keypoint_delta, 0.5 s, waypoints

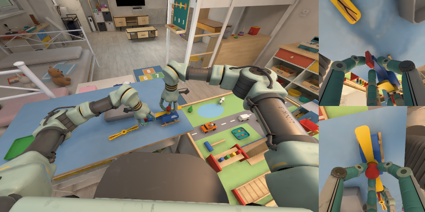R 56 476 415, 0 100 0, -36 0 -93, 23, tips 0 -19 147, 17 10 146, -17 10 147. L -61 526 366, 32 94 12, -34 0 94, 26, tips 0 21 146, 18 -11 146, -19 -10 147. Base. Camera 595, 0 74 67, 100 0 0

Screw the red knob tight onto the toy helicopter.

R500500499512499459487499544t500511495i487494494m513491493 L500500500501500495498500504t500500500i500500500m500500500 B500500500
